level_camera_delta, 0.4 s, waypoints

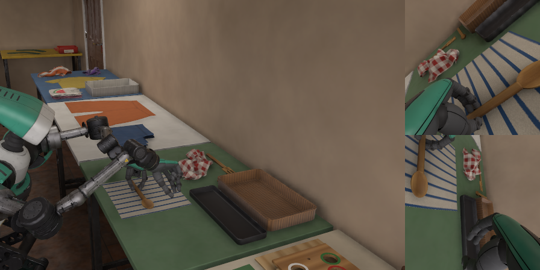R -80 643 1237, 47 87 -16, 32 0 95, 28, tips 15 25 124, 24 69 125, 6 69 125, -10 40 66, -22 39 60. L -243 753 1478, -1 100 1, -89 0 -45, 12, tips 15 -32 125, 24 -59 126, 6 -59 125, -10 -43 56, -22 -42 51. Base. Camera 768, 1 33 94, 100 -3 0

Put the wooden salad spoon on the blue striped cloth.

R501500500500500500500t500500500i500499500m500500500r500500500l500500500 L500500500499500500513t500507500i500492500m500491500r500502510l501502505
